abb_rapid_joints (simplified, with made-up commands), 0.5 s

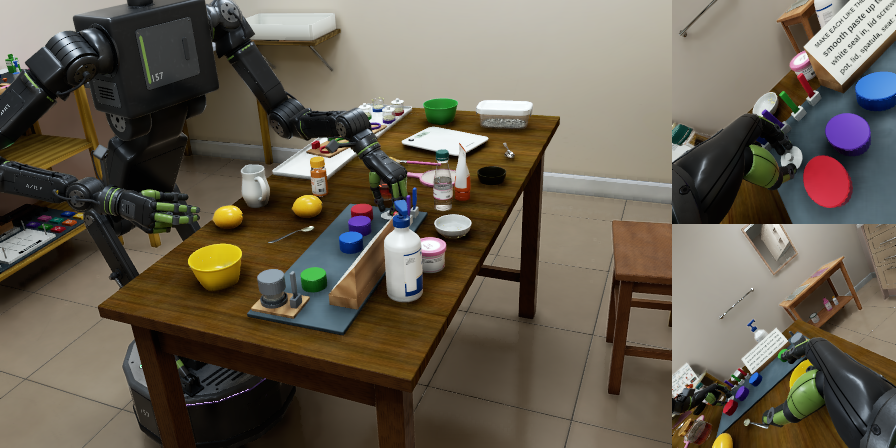R joints -35 52 -1 124 30 0 91, 378 -222 912, 41 88 -26, 90 -43 -1, 83, tips 15 -3 125, 23 95 127, 7 96 126, -10 40 66, -21 39 60. L joints 26 12 -16 81 10 -64 16, 593 197 785, 5 -5 -100, -100 -2 -5, 20, tips 15 -29 124, 23 -64 126, 6 -64 126, -10 -40 66, -21 -40 59. Torso joints 439. Base. Camera 1536 -994 1514, -61 65 -45, 75 65 -9
T_ROB_R: MoveAbsJ [-35.1,51.6,-0.9,123.9,30.2,-0.5,91.2], v10, fine, tool0;
T_ROB_R: g_MoveTo 83.5;
T_ROB_R: Set_thumb [14.9,-2.8,124.6];
T_ROB_R: Set_index [23.4,95.2,127.3];
T_ROB_R: Set_middle [6.8,96.3,125.9];
T_ROB_R: Set_ring [-10.0,40.1,65.9];
T_ROB_R: Set_little [-21.1,38.8,59.7];
T_ROB_L: MoveAbsJ [26.2,12.2,-15.6,80.7,10.5,-63.7,16.2], v10, fine, tool0;
T_ROB_L: g_MoveTo 20.0;
T_ROB_L: Set_thumb [14.8,-29.1,124.4];
T_ROB_L: Set_index [23.5,-64.2,125.6];
T_ROB_L: Set_middle [6.2,-64.0,125.5];
T_ROB_L: Set_ring [-9.5,-40.2,65.8];
T_ROB_L: Set_little [-20.9,-39.6,59.3];
Set_torso [438.6];
Set_base [0.0,0.0,0.0];

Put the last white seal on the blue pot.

T_ROB_R: MoveAbsJ [-35.0,51.6,-0.9,123.8,30.3,-0.5,91.3], v10, fine, tool0;
T_ROB_R: Set_thumb [14.9,-2.9,124.6];
T_ROB_R: Set_index [24.2,99.7,125.5];
T_ROB_R: Set_middle [6.8,96.2,125.9];
T_ROB_R: Set_ring [-10.1,40.1,65.8];
T_ROB_R: Set_little [-20.8,38.7,59.7];
T_ROB_L: MoveAbsJ [26.5,12.3,-15.6,79.2,10.7,-62.6,16.0], v20, fine, tool0;
T_ROB_L: Set_thumb [14.8,-29.0,124.3];
T_ROB_L: Set_middle [6.1,-64.9,125.0];
T_ROB_L: Set_ring [-9.6,-40.3,65.3];
T_ROB_L: Set_little [-21.5,-39.6,58.7];
Set_base [-0.1,0.0,0.0];
